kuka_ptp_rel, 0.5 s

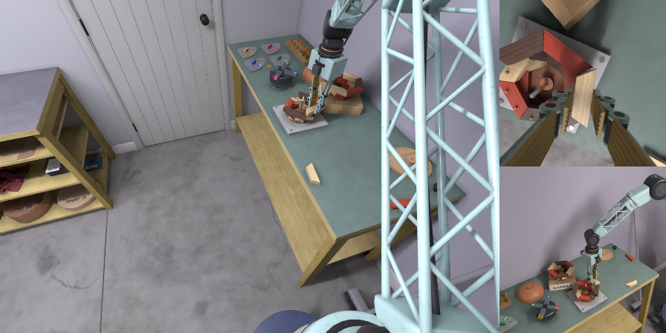R joints 0 55 77 1 49 51, 961 0 122, -2 2 -100, -79 -62 0, 29. Torso joints 223. Base. Camera 54 217 795, 62 6 -78, 9 -100 0

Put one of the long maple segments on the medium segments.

PTP_REL {A1 0.18, A2 1.66, A3 -1.23, A4 1.00, A5 0.35, A6 -0.85}
GRIP(19.9)
